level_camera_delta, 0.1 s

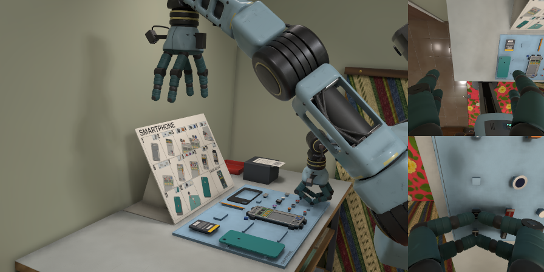R 393 480 1284, 8 98 15, -89 0 46, 3, tips 18 -9 109, 19 10 110, -19 6 108, -19 -6 108. L -42 87 842, 0 100 0, 48 0 88, 112, tips 19 66 131, 19 -66 131, -19 -66 131, -19 66 131. Base. Camera 497, 1 21 98, 100 -5 0

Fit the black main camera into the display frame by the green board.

R500496500500500500497t500503497i500493495m500497498r500503498 L500500500 B500500500
